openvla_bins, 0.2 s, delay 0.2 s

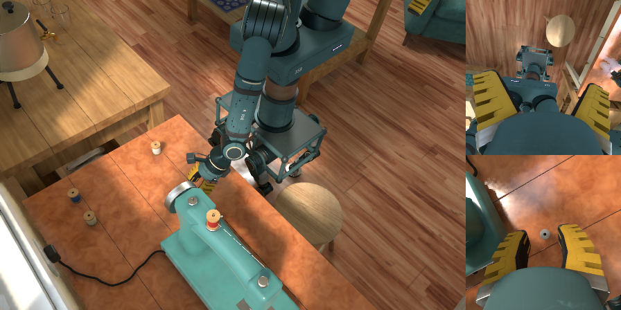R -111 95 1159, -58 63 52, -35 -76 54, 41. L 490 -378 953, -5 59 80, -76 50 -42, 87. Camera 1063, 5 -59 -80

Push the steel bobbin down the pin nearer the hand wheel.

127 131 131 128 128 128 117 128 128 128 128 128 128 254
